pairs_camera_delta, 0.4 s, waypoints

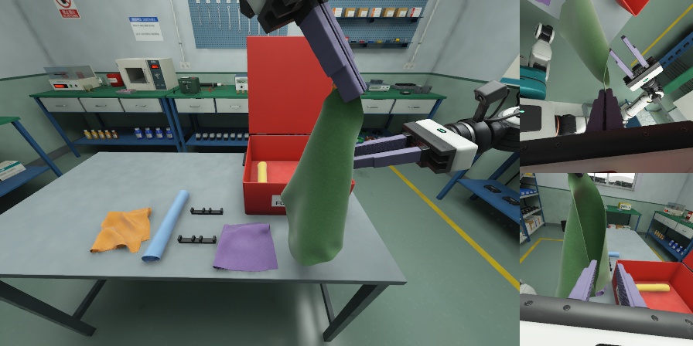R 201 -35 380, -93 15 32, 18 -58 80, 39. L 131 -119 244, 60 76 25, 64 -64 43, 2. Base. Head 0 36. Camera 1318, 0 -81 -59

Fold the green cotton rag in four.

R: position x=-27 y=-1 z=+8 rotation rx=+0.1 ry=+0.0 rz=+0.4 | L: position x=+0 y=+0 z=+0 rotation rx=+0.0 ry=+0.1 rz=+0.0 grip=-2 | base forward=+0 left=+0 turn_left=+0.0 | head pan=+0.0 tilt=+0.1
